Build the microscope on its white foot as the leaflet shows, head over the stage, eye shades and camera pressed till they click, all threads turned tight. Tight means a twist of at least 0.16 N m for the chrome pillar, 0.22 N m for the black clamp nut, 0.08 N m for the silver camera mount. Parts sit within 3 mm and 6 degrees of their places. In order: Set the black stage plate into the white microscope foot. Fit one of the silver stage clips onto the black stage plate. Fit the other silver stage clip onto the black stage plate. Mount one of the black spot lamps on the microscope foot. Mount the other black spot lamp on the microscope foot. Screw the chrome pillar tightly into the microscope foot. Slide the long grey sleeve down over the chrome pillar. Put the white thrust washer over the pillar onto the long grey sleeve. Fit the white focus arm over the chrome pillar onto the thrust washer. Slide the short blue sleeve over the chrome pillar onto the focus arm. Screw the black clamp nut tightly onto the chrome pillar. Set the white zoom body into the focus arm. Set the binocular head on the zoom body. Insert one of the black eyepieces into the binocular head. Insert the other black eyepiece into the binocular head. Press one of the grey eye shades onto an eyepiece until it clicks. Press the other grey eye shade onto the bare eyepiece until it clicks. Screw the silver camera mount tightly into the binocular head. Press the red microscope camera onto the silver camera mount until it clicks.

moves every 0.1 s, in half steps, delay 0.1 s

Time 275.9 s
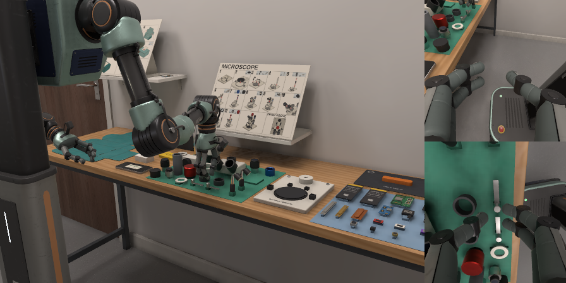C515 R496614574499600500442499419019t500482645i512517647m488517646e465561502 L387604592578547458452500412030t500524645i512477646m488477646e298553554

R500532498
R498538498502500500500
R498532500
R498518498
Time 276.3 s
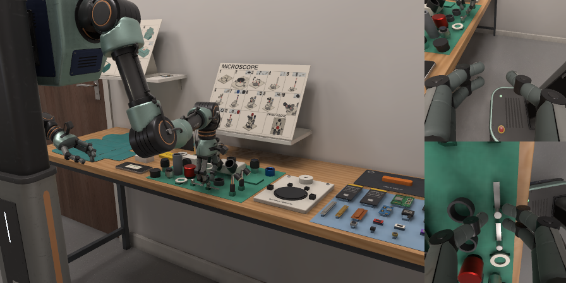C515 R496621574500600501441501419019t500482645i512517647m488517646e463562501 L387604592578547458452500412030t500524645i512477646m488477646e298553554

hold
hold
R500498500
Rt500504500i500496500m500496500
Rt500505500i500495500
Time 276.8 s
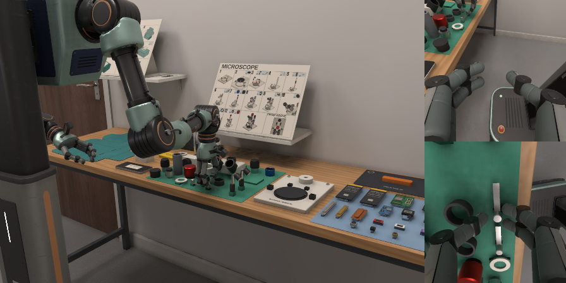C515 R496622574500600501442501419019t500482645i512517647m488517646e462562502 L387604592578547458452500412030t500524645i512477646m488477646e298553554

Ri500495500m500495500
Rt500505500i500495500m500495500
Rt500505500i500495500m500495500
Ri500495500m500495500
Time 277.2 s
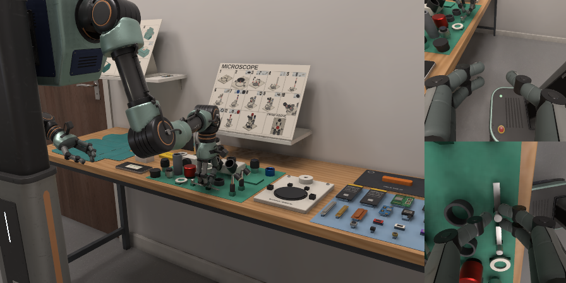C515 R496622574500600501442501419008t500487645i512512647m488512647e462562502 L387604592578547458452500412030t500524645i512477646m488477646e298553554

Rt500505500i500495500m500495500
Rt500502499i500498499m500499499
Rt500504498i500497498m500497498
hold
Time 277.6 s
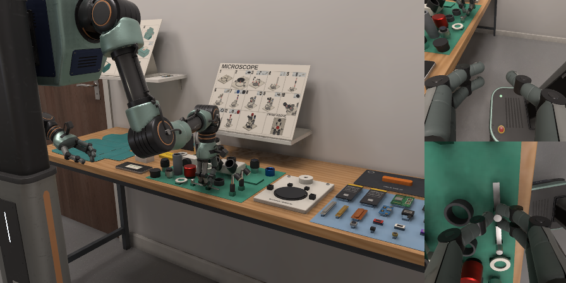C515 R496622574500600501441501419004t500489646i512510647m488510647e462562502 L387604592578547458452500412030t500524645i512477646m488477646e298553554

Rt500506498i500495499m500495499
Rm500496499
hold
hold
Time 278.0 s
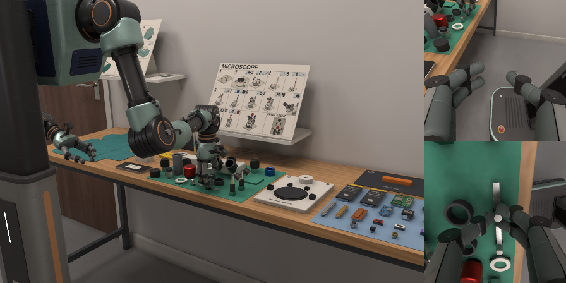C515 R496622574500600501441501419002t500490646i512509647m488510647e462562502 L387604592578547458452500412030t500524645i512477646m488477646e298553554

hold
R500486498
R500468498
R504444498500502500500
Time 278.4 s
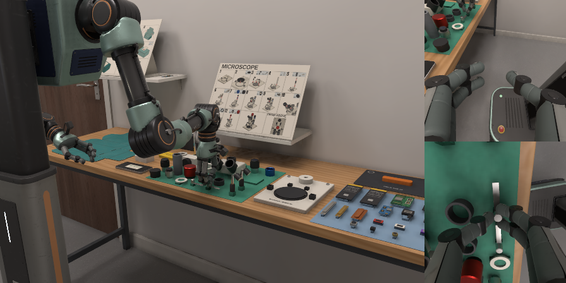C515 R496620574500600501441501419002t500490646i512509647m488510647e463562501 L387604592578547458452500412030t500524645i512477646m488477646e298553554

R510426497500508500500
R528422497500518500500
R545428494500530500500
R555442493498536500500
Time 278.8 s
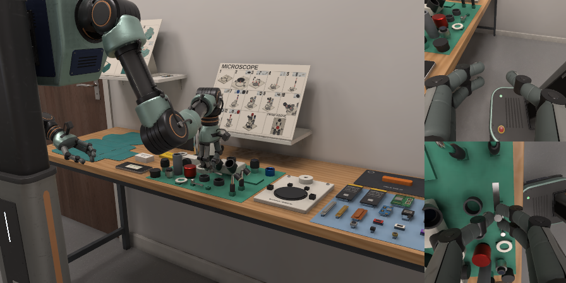C515 R500606573500600501434501424002t500490646i512509647m488510647e471558499 L387604592578547458452500412030t500524645i512477646m488477646e298553554

R557458493498538500500
R557468493498538500500
R557472493500538500500
R557478493500538500500
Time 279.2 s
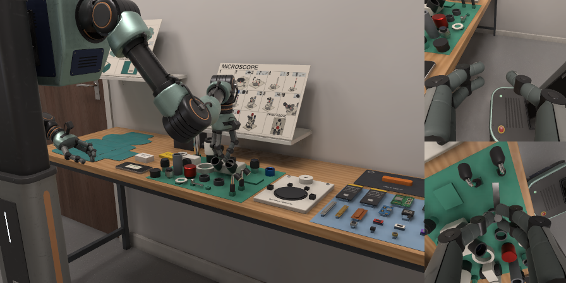C515 R512597572501600500416500445002t500490646i512509647m488510647e486550498 L387604592578547458452500412030t500524645i512477646m488477646e298553554

R557480493500538500500
R555486493500538500500
R557490493498538500500
R555494493498536500500
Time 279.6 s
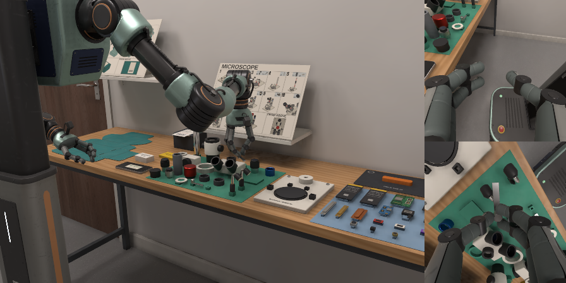C515 R525594571500600499404500471002t500490646i512509647m488510647e495542498 L387604592578547458452500412030t500524645i512477646m488477646e298553554

R555498493500536498500
R555504493500538498500
R555508493498538500500
R555512493498538500500
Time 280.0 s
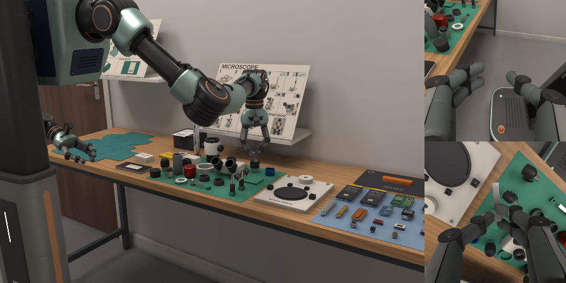C515 R537595570500600499400500498002t500490646i512509647m488510647e498540500 L387604592578547458452500412030t500524645i512477646m488477646e298553554

R557516493498538498500
R555520493500536498500
R557526493500538500500
R555530493500538500500t500504498i500495497
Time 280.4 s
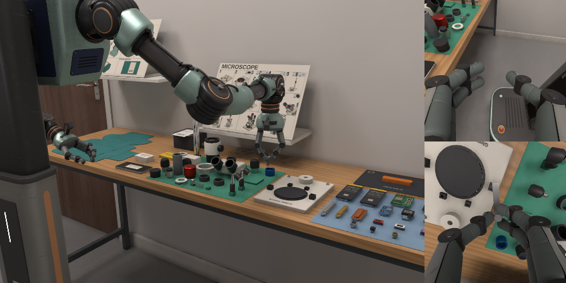C515 R549599568499600498403500525002t500490646i512509647m488510647e500540506 L387604592578547458452500412030t500524645i512477646m488477646e298553554

R557534495498538500500
R555534495498536500500
R551536495500534498500
R537534495500526498500
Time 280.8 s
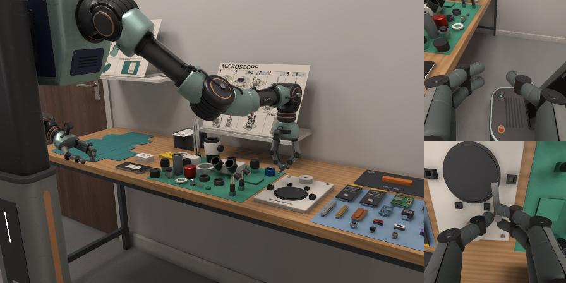C515 R561606567497600497414499551002t500490645i512509647m488509647e502540517 L387604592578547458452500412030t500524645i512477646m488477646e298553554

R523530494500516498500
R510518497500508498500
hold
hold
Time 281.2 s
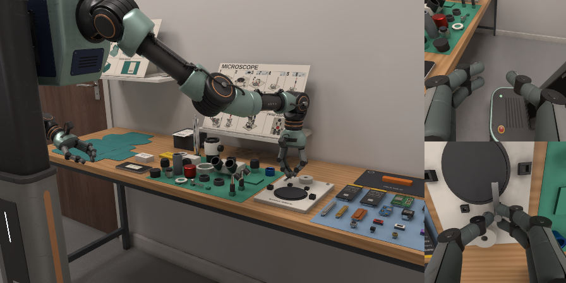C515 R566612567497600498420499560002t500490645i512509647m488509647e503539524 L387604592578547458452500412030t500524645i512477646m488477646e298553554

hold
hold
hold
R496496498
hold
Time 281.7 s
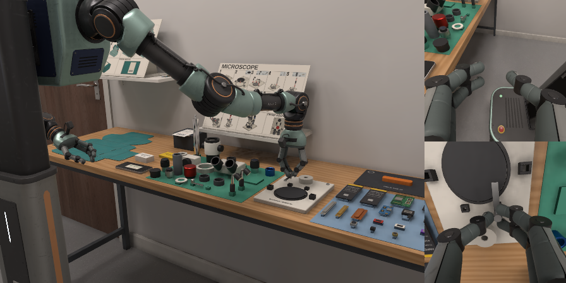C515 R566612567498600498420500560002t500490645i512509647m488509647e502539524 L387604592578547458452500412030t500524645i512477646m488477646e298553554

hold
hold
R496510500500502502500
R496522500502504504500
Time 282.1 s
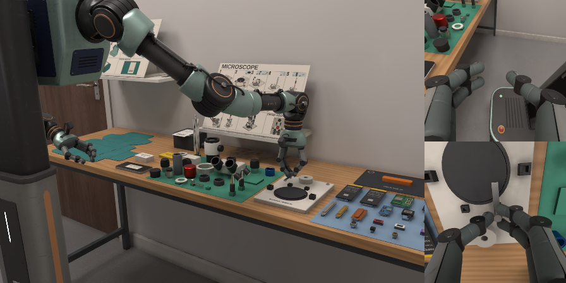C515 R566612566498600498420500560002t500490645i512509647m488509647e502539524 L387604592578547458452500412030t500524645i512477646m488477646e298553554

R496522502
R498516500
R498514500
R498514498
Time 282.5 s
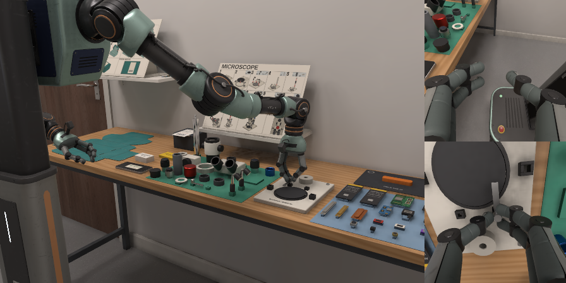C515 R566617567496600499421497561002t500490645i512509647m488509647e502539527 L387604592578547458452500412030t500524645i512477646m488477646e298553554

hold
hold
R498498500
hold
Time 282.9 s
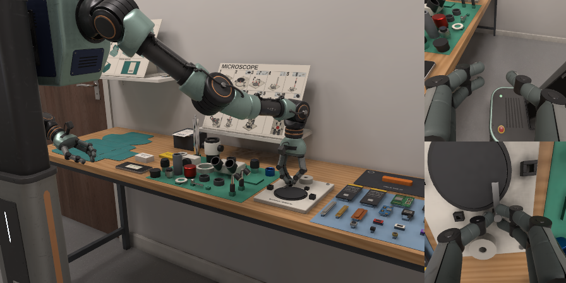C515 R566619567496600499421498561002t500490645i512509646m488509647e502539528 L387604592578547458452500412030t500524645i512477646m488477646e298553554

Rt500504499i500497499m500497499
Rt500501500i500499500m500499500
Rt500499500i500501500m500501500
Rt500498500i500502500m500502500
Rt500497500i500504500m500504500
Rt500496500i500505500m500505500
Rt500495500i500506500m500506500
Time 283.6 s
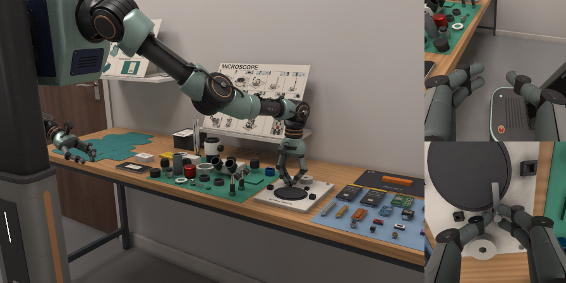C515 R566619567496600499421498561008t500487646i512511647m488512647e502539528 L387604592578547458452500412030t500524645i512477646m488477646e298553554

Rm500504500
Rm500502500
Ri500501500
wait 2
R490478503500498500500t500498500i500502500m500501500
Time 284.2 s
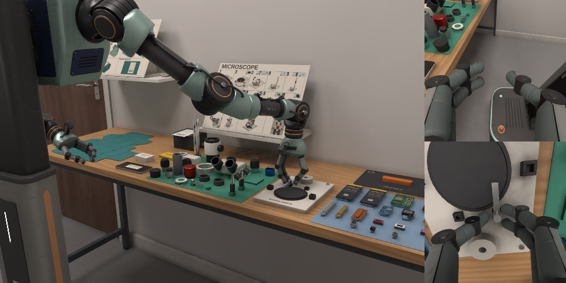C515 R566619567496600499421498561017t500483646i512516647m488516647e502539528 L387604592578547458452500412030t500524645i512477646m488477646e298553554

R475460508500492500500
R446462517500480500500
R415476528502468500500
R396486536502462500500
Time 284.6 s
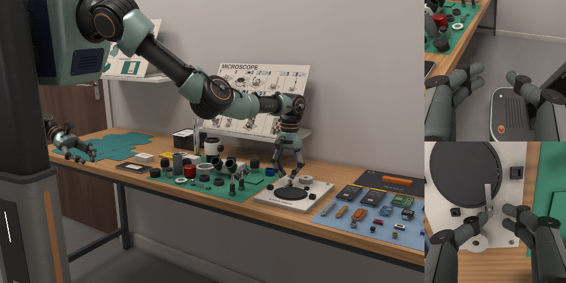C515 R561613569496600498417498556019t500481646i512518647m488517647e500541522 L387604592578547458452500412030t500524645i512477646m488477646e298553554

R392490538502460500500
R392490538500458500500
R392490536500456500500
R390490534502452500500
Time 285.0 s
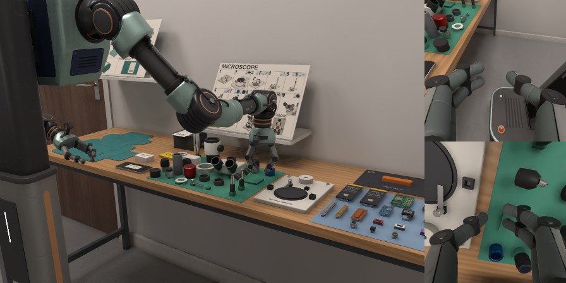C515 R539611576497600498405498530020t500481646i512518647m488517647e492549515 L387604592578547458452500412030t500524645i512477646m488477646e298553554

R391490530502450500500
R389490528500446500500
R391488524500442500500
R394488518502438500500
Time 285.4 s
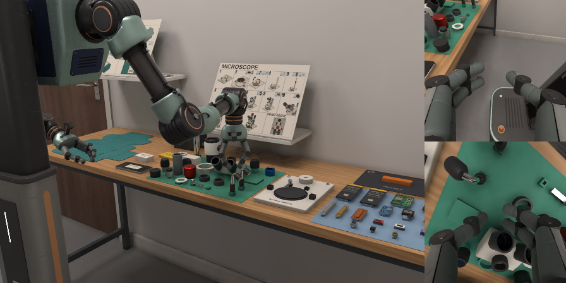C515 R516610583499600498400499493020t500481646i512518647m488517647e479558515 L387604592578547458452500412030t500524645i512477646m488477646e299553554

R395488510502434500500
R405488501502432500500
R418490494502434502500
R432502492500438502500
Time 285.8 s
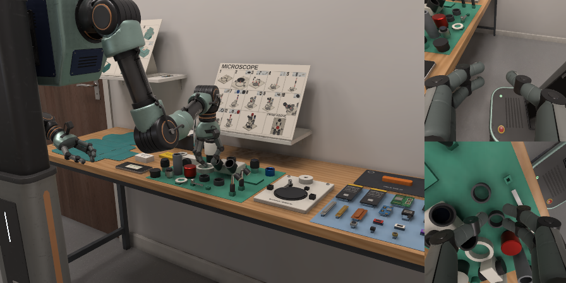C515 R495607586500600499414499449020t500481646i512518647m488517647e461564516 L387604592578547458452500412030t500524645i512477646m488477646e299553554

R447516491500448500500
R465530493502464500500
R482536494500482500500
R494526497
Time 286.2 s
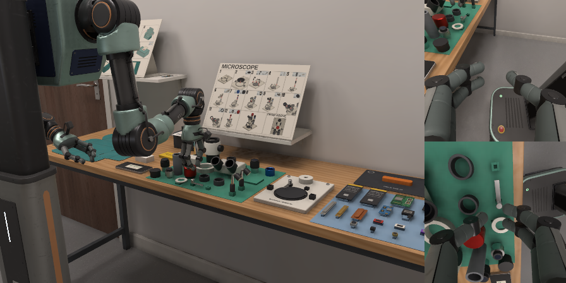C515 R483610584500600500439500421020t500481646i512518647m488517647e448566515 L387604592578547458452500412030t500524645i512477646m488477646e298553554

hold
hold
hold
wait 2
R502500498
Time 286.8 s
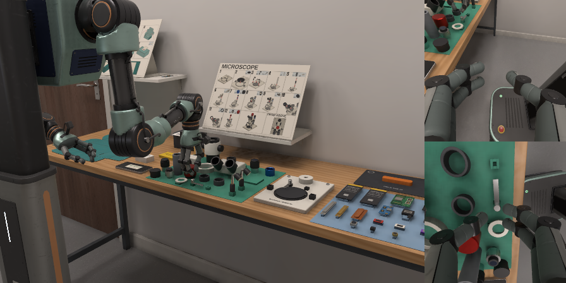C515 R482614584500600499441499419020t500481646i512518647m488517647e446566515 L387604592578547458452500412030t500524645i512477646m488477646e298553554

hold
hold
hold
R498516500502498502500
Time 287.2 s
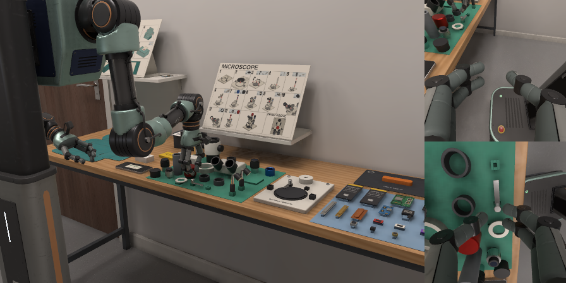C515 R483614584500600499441499419020t500481646i512518647m488517647e447566515 L387604592578547458452500412030t500524645i512477646m488477646e298553554

R498534498504498502500
R498540498
R498532498
R498520500
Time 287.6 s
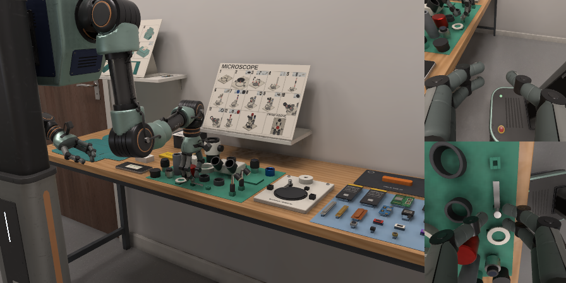C515 R482620584499600501442500419020t500481646i512518647m488517647e446566513 L387604592578547458452500412030t500524645i512477646m488477646e298553554

hold
hold
hold
R500498498t500506500i500495500m500494500
hold
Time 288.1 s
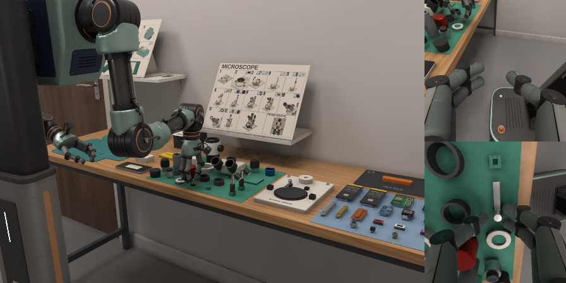C515 R482622584499600501442500419020t500481646i512518647m488517647e446566513 L387604592578547458452500412030t500524645i512477646m488477646e298553554

Rt500506500i500495500
Rt500506500i500495500m500494500
Rt500506500i500495500m500494500
Rt500506500i500495500m500494500
